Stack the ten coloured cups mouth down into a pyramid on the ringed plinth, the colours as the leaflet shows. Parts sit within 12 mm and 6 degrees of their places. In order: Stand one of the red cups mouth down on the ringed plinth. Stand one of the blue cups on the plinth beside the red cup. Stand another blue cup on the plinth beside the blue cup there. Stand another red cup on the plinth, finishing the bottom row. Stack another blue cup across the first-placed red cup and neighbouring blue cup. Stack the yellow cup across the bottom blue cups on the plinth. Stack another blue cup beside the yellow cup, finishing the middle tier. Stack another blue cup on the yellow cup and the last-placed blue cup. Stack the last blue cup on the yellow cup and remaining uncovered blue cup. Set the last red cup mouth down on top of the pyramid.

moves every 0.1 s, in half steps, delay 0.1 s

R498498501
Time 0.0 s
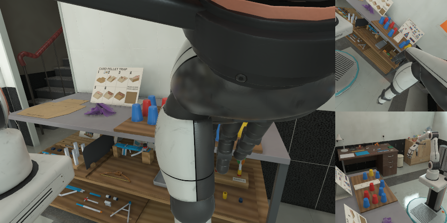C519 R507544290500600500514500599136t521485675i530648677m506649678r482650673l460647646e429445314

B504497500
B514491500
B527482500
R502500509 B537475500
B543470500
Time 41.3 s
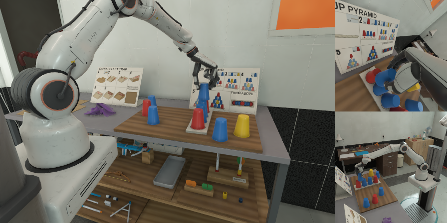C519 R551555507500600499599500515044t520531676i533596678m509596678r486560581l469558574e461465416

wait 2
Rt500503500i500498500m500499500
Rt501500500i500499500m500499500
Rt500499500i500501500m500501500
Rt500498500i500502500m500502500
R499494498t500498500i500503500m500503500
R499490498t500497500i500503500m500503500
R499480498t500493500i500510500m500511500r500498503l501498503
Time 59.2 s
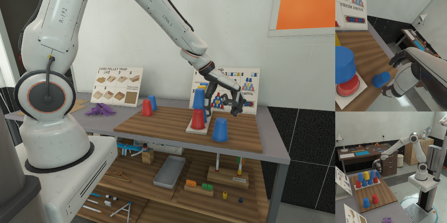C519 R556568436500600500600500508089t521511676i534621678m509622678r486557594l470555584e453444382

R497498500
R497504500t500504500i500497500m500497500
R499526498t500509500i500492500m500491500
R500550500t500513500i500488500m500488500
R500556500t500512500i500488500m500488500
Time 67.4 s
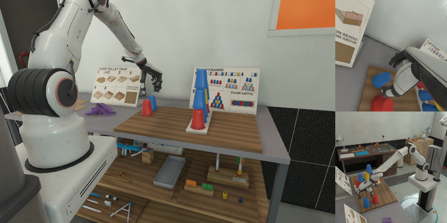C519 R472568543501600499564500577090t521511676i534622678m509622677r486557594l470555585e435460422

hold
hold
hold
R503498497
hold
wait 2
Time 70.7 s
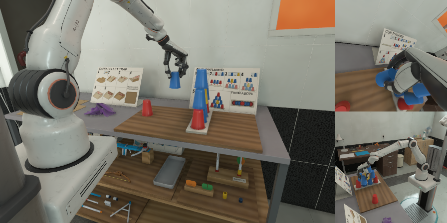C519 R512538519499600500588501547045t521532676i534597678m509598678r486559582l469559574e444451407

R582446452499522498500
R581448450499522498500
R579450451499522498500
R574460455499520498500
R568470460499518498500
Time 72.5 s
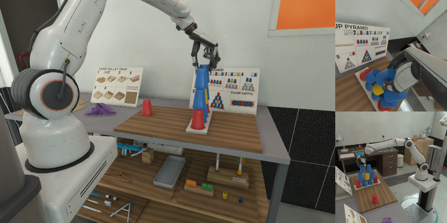C519 R548528498500600500599500516044t522532677i534597678m509598678r486560582l469559574e455454405

hold
hold
R498506501
R498514501
R497516500
R499510498
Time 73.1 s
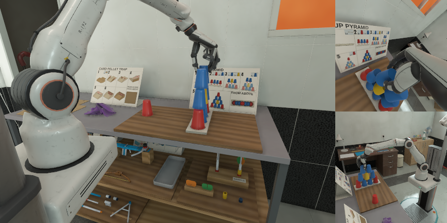C519 R547530499500600499599500516044t522532677i534597678m509598678r486560582l469559574e455455406

R499502498
hold
hold
R497498497t501504499i500498500m500498499
Rt500501500i500499500m500499500
Rt500499500i500501500m500501500
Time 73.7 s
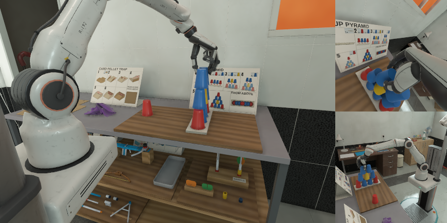C519 R547532499500600500599500516045t522532677i534597678m509598678r486560582l469559574e455455406

R499496498t500499500m500502500
R499494498t500498500i500502500m500502500
R499490498t500498500i500503500m500503500
R499482498t500495500i500506500m500506500r500499502l500499502
R499470498t500491500i500511500m500511500r500500504l501497504
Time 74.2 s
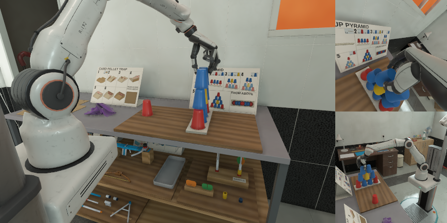C519 R547531499500600499599500516051t521529677i534601678m509601678r486560582l469559574e455455406

R497456497t500487500i500515500m500515500r500500505l500499503
R496446498t500486500i500516500m500515500r500500505l500499502
R486442501500498500500r499500504l500500502
R469444507500492500500l501500502
R442462511500486500500t500499500r500500503l501500502
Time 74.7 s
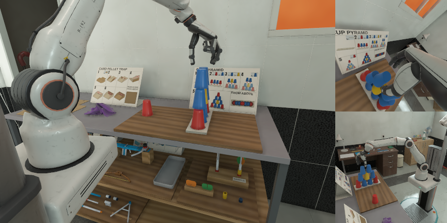C519 R546518499500600500599500517088t521511677i534621678m509621678r486559589l469557579e454453405

R417486515500480500500l500500502
R403512520500476500500r500499502l500500502
R398530523500474500500l500500502
R400544522498474501500r500499501l501500502
R403550520500476503500r500499501
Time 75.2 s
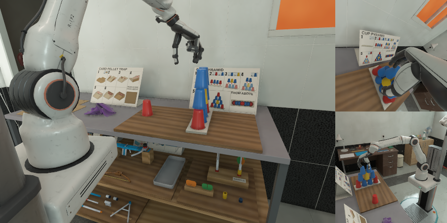C519 R522520505501600499593499537089t521511677i534622678m509621678r486559592l469557583e444447399

R405554520501476502500r500499501l501499501
R407558519501478502500r500499501
R411562518501478502500l500499501
R414564518501478502500
R416568517500478503500
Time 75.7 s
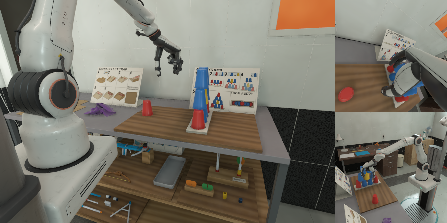C519 R497536511501600499583499556089t521511677i534622678m509621678r486557594l469555584e437444395

R417572515500480503500
R419576517503480503500l501500500
R423576516501480502500
R432574514501482502500
R440568512501486502500
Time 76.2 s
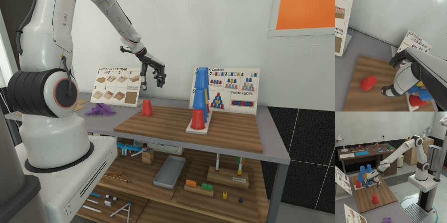C519 R476556516501600499570500571089t521511677i534622678m509621678r486557594l470555585e433445399

R455558508501490502500
R468542505501492502500
R483522501
hold
hold
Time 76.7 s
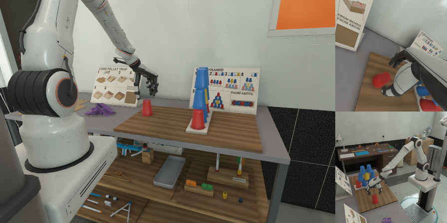C519 R466568518501600499565500576089t521511677i534622678m509621678r486557594l470555585e432448405

hold
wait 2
R502498499
R503498497
hold
hold
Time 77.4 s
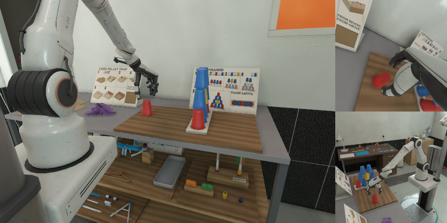C519 R466567518500600499565500576089t521511677i534622678m509621678r486557594l470555585e432448404

hold
R502526499t500504500i500495500m500494500
R503554497t500510500i500489500m500489500
R503564497t500510500i500488500m500488500
R502550499503498500500t500510500i500488500m500488500
R500530497t500509500i500488500m500488500
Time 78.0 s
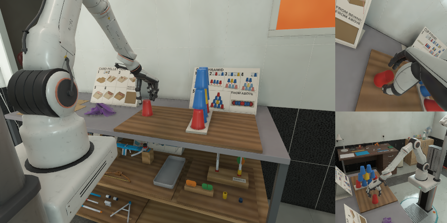C519 R467577518500600499565501576071t521519677i534611678m509611678r486557594l470555584e433451409

R500514497t500509500i499487500m500488500
Rt500510500i499494500m500495500
Rt500506500i500499500
R500498497t500502499i500499499m500499499r500500499l500500499
Rt500503499i500496499m500496499r500500496l501500496
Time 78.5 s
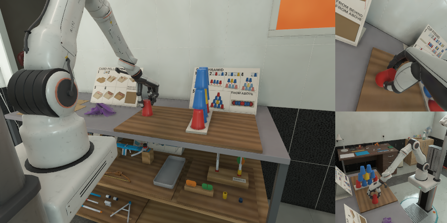C519 R467581518500600500564500577047t521531677i534598678m509599678r486557594l470555584e433452411

Rt500503499
Rt500507499i500495500m500495499r500500496l501501496
R502486499r500500496l501501496
R502466499t501507499r500501496
R506440495500502500500r500501496l500501497
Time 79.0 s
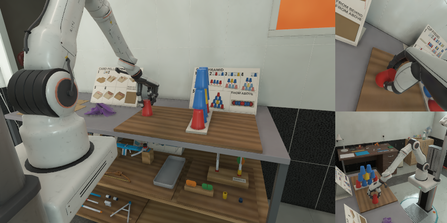C519 R467580518500600500564500577045t521530677i534596678m509597678r486557588l470556579e433452411

R514416491500504500500r500501496l500501497
R527402489498508501500
R539398484498510501500i499497499r499502498l500501498
R549402481498512501500
R558406476497514500500
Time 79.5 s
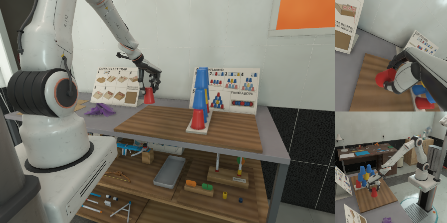C519 R473559516500600500568500573044t521530677i534595678m509596678r486558583l470558575e432445400

R564412474499516498500r500501499
R570416472500520500500
R574418471498520501500
R577422471497520500500
R580424469499520498500
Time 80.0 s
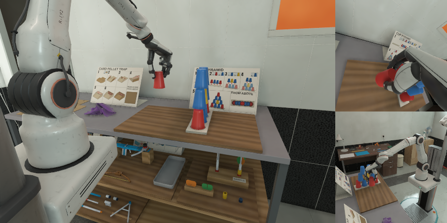C519 R490535509499600500579500561044t522530677i534595678m509596678r486560582l469558574e434442391

R582428467499522498500
R584428468499522498500
R583432469499522498500
R583434466499522498500
R586434466499524498500
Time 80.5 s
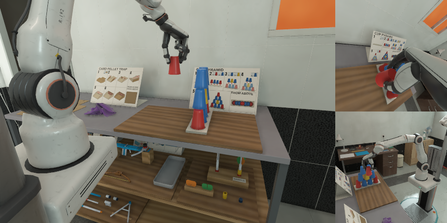C519 R512516501499600500590500544044t522530677i533595678m509596678r486560582l469558574e438442390

R586436466499524498500
R586438466499522498500
R582446467499522498500
R571458471499520498500
R555482479499516498500
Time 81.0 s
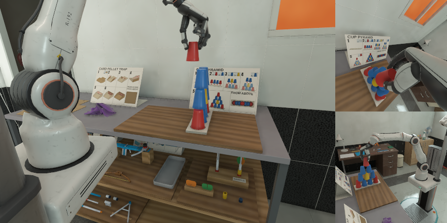C519 R535499492499600500597501524044t522530677i533595678m509596678r486560582l469558574e446446395

R540508483499510498500
R524532488499506498500
R509542492
R500534497
hold
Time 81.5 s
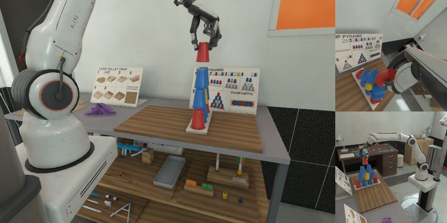C519 R545503489499600499599501516044t522530677i533595678m509596678r486560582l469558574e450448397

R496500498
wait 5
R497498497
hold
hold
hold
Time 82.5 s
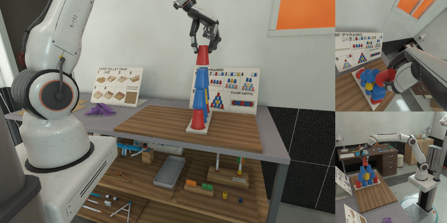C519 R545505489500600500599500516044t522530677i533595678m509596678r486560582l469558574e450448397

R499510498
R502520499
R502520499
R500512497
hold
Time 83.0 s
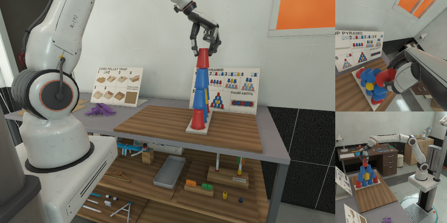C519 R545509489500600499599500516044t522530677i533595678m509596678r486560582l469558574e450448397

hold
hold
R499500498t500503500i500499500m500499500
Rt500501500i500499500m500499500
Rt500499500i500501500m500501500
R497496497t500498500i500502500m500502500
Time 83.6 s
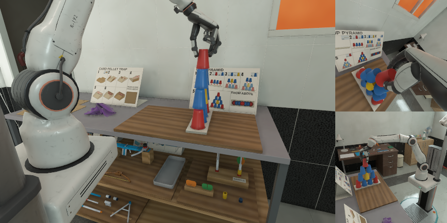C519 R545509489500600500599500516045t521530677i534596678m509596678r486560582l469558574e450448397

R497494497t500498500i500503500m500503500
R499490498t500497500i500503500m500503500
R499480498t500493500i500511500m500510500r500498503l501498503
R497472497t500489500i500515500m500515500r500496505l500498505
R497458497t500485500i500518500m500517500r500498508l500499504
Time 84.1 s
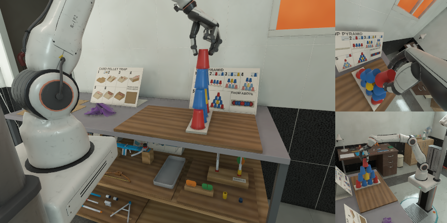C519 R545507489500600500599500515061t521523677i534605678m509605678r486558584l470557576e450448397

R497448497i500513500m500513500r500500506l500500502
R491446489t500495500r500501505l501500502
R481450479r500500503l501500502
R463460461r500500503l500500502
R448470445l500500502
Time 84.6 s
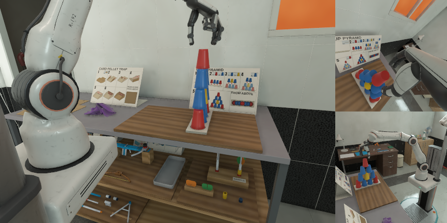C519 R542494486500600500599500515089t521511677i534621678m509621678r486557592l470556580e449447396

R439478434l500500502
R435482429l500500502
R432484429l501500502
R433484430498502501500
R440486435l501499501
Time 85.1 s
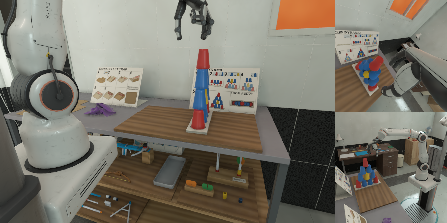C519 R525489469501600501599499515089t521511677i534621678m509621678r486557594l470556584e434439377

R449488443
R459490456
R469492468
R483496483
hold
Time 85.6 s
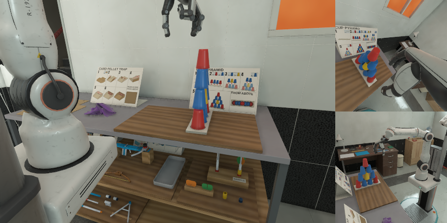C519 R514486456501600501599499515089t521511677i534621678m509621678r486557594l470555584e424437363

hold
hold
hold
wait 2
R502500499
hold
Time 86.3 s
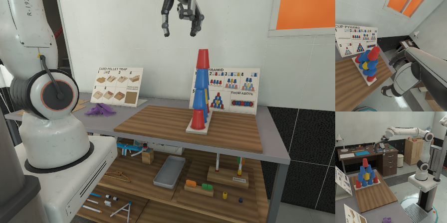C519 R514486456500600500599500515089t521511677i534621678m509621678r486557594l470555584e424437362

hold
hold
hold
hold
hold
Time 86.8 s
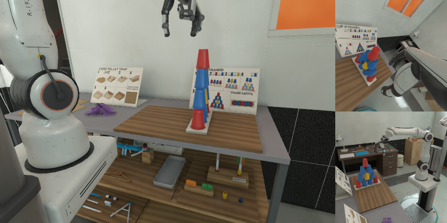C519 R514487456500600500599500515089t521511677i534621678m509621678r486557594l470555584e424437363

hold
hold
hold
hold
hold
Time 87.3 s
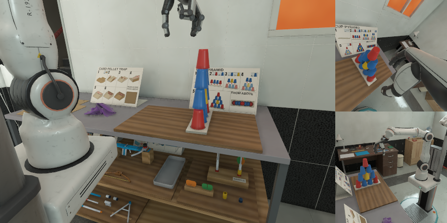C519 R514487456500600500599500515089t521511677i534621678m509621678r486557594l470555584e424437363

done
